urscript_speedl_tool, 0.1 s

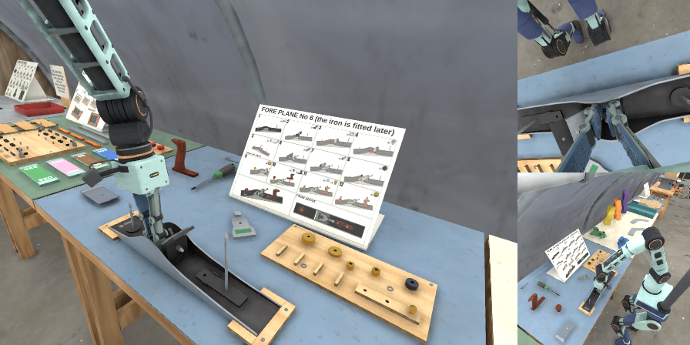R -198 379 479, 15 98 -11, -79 19 58, 9. Base. Camera 423, 2 41 91, 100 -4 0

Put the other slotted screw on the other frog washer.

speedl(in_tool([0.004, 0.000, 0.016, 0.00, 0.00, 0.00]), a=5)
rq_move(255)
set_base([0.000, 0.000, 0.00])
